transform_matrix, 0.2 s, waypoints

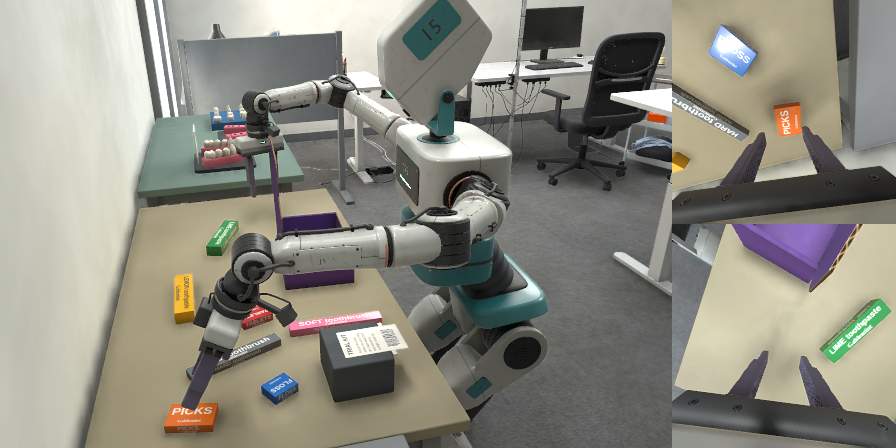R 492 -302 901, 0 0 -100, 94 35 0, 57. L 635 497 866, 44 -6 -90, 13 99 0, 66. Base. Camera 500 1265 1482, -13 -90 -41, -99 15 -3
right matrix: -0.353 0.936 -0.003 0.492 0.936 0.353 0.001 -0.302 0.001 -0.002 -1.000 0.901; gripper: 0.057
left matrix: -0.889 0.134 0.438 0.635 0.119 0.991 -0.061 0.497 -0.442 -0.002 -0.897 0.866; gripper: 0.066
base: 0.000 0.000 0.000

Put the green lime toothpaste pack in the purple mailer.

right matrix: -0.201 0.980 0.000 0.526 0.980 0.201 0.001 -0.274 0.001 0.000 -1.000 0.892
left matrix: -0.876 0.140 0.462 0.647 0.124 0.990 -0.065 0.508 -0.466 0.000 -0.885 0.862
